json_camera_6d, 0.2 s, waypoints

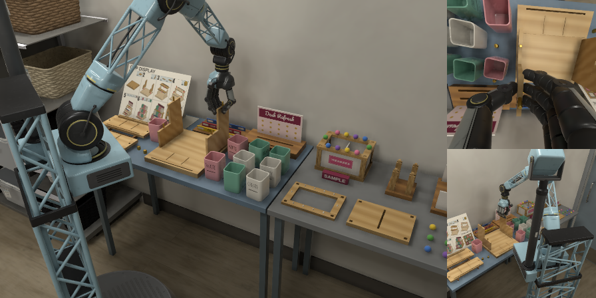R -13 -181 1809, -4 87 49, -86 -28 43, 4, tips 0 -18 175, 30 10 177, 0 10 177, -30 9 177. Base. Camera 1020, -3 -85 -52
{"arm": {"position": [-0.013, -0.181, 1.809], "rotation": [-0.510, 0.407, -0.758, -0.859, -0.277, 0.430], "gripper": 0.004, "thumb": [0.000, -0.018, 0.175], "index": [0.030, 0.010, 0.177], "middle": [0.000, 0.010, 0.177], "ring": [-0.030, 0.009, 0.177]}, "base": [0.000, 0.000, 0.000]}

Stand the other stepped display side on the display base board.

{"arm": {"position": [-0.015, -0.179, 1.810], "rotation": [-0.510, 0.406, -0.759, -0.860, -0.277, 0.430], "gripper": 0.000, "thumb": [0.000, 0.004, 0.165], "index": [0.030, -0.004, 0.171], "middle": [0.000, -0.002, 0.172], "ring": [-0.030, -0.004, 0.171]}, "base": [0.000, 0.000, 0.000]}
